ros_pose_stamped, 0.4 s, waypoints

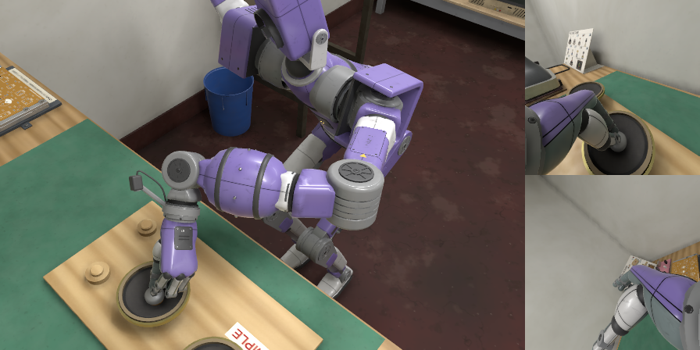R 468 -234 473, 89 45 -9, 45 -89 -4, 96, tips 15 -12 123, 21 106 124, 4 106 125, -13 107 122. L 689 156 87, 42 -18 -89, -39 -92 0, 0, tips 15 -37 124, 17 -51 126, 6 -43 74, -10 -40 66. Base. Camera 874 630 863, -48 -50 -72, -72 69 0
right_pose: {position: {x: 0.4676, y: -0.2338, z: 0.4730}, orientation: {x: -0.720, y: -0.156, z: -0.655, w: 0.168}}
right_gripper: {position: 0.0960}
right_thumb: {thumb_x: 0.0149, thumb_y: -0.0120, thumb_z: 0.1231}
right_index: {index_x: 0.0211, index_y: 0.1056, index_z: 0.1242}
right_middle: {middle_x: 0.0039, middle_y: 0.1063, middle_z: 0.1253}
right_ring: {ring_x: -0.0126, ring_y: 0.1067, ring_z: 0.1216}
left_pose: {position: {x: 0.6892, y: 0.1564, z: 0.0865}, orientation: {x: 0.952, y: -0.191, z: 0.232, w: 0.049}}
left_gripper: {position: 0.0000}
left_thumb: {thumb_x: 0.0154, thumb_y: -0.0369, thumb_z: 0.1243}
left_index: {index_x: 0.0169, index_y: -0.0512, index_z: 0.1255}
left_middle: {middle_x: 0.0062, middle_y: -0.0433, middle_z: 0.0743}
left_ring: {ring_x: -0.0098, ring_y: -0.0402, ring_z: 0.0662}
base: {forward: 0.0000, left: 0.0000, turn_left: 0.000}

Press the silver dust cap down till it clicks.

right_pose: {position: {x: 0.4676, y: -0.2337, z: 0.4730}, orientation: {x: -0.720, y: -0.156, z: -0.655, w: 0.168}}
left_pose: {position: {x: 0.6889, y: 0.1544, z: 0.0759}, orientation: {x: 0.953, y: -0.193, z: 0.231, w: 0.043}}
left_thumb: {thumb_x: 0.0151, thumb_y: -0.0446, thumb_z: 0.1236}
left_index: {index_x: 0.0174, index_y: -0.0472, index_z: 0.1247}
left_middle: {middle_x: 0.0062, middle_y: -0.0433, middle_z: 0.0744}
left_ring: {ring_x: -0.0098, ring_y: -0.0402, ring_z: 0.0663}
base: {forward: -0.0001, left: 0.0001, turn_left: 0.000}
